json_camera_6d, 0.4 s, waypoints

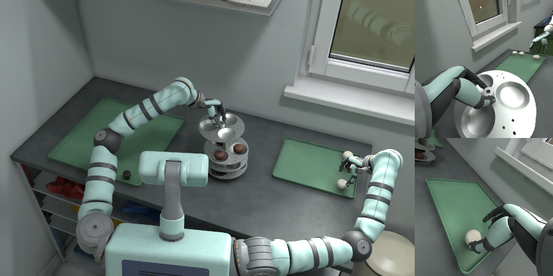R 490 137 1458, -29 73 62, -14 -68 72, 36, tips 13 6 104, 13 73 105, 6 37 62. L 48 -54 1438, 37 85 38, -66 52 -54, 10, tips 14 -23 105, 13 -52 105, 6 -38 53. Base. Camera 1155, 0 -73 -68
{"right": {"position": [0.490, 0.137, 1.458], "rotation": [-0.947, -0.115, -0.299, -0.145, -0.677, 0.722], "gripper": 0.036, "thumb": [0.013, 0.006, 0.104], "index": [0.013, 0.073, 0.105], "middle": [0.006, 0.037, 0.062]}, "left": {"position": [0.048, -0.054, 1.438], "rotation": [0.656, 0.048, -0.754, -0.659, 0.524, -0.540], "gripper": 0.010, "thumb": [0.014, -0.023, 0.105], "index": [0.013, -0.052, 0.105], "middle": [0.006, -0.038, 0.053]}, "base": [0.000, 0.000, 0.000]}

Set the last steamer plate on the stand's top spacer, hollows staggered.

{"right": {"position": [0.490, 0.136, 1.458], "rotation": [-0.947, -0.115, -0.299, -0.145, -0.677, 0.721], "gripper": 0.037, "thumb": [0.013, 0.006, 0.104], "index": [0.013, 0.073, 0.106], "middle": [0.006, 0.037, 0.062]}, "left": {"position": [0.066, -0.033, 1.437], "rotation": [0.639, 0.050, -0.767, -0.672, 0.520, -0.527], "gripper": 0.000, "thumb": [0.015, -0.033, 0.102], "index": [0.015, -0.041, 0.102], "middle": [0.006, -0.038, 0.053]}, "base": [0.000, 0.000, 0.000]}
